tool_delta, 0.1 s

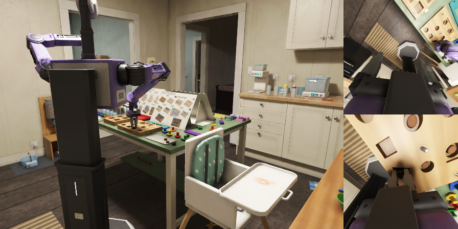R -283 448 1579, 1 100 -1, 88 0 47, 19. L -601 44 1646, 0 100 0, 98 0 -18, 94. Base. Camera 504, 0 22 97, 100 0 0

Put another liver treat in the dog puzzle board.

R500500508500501500497 L499501500
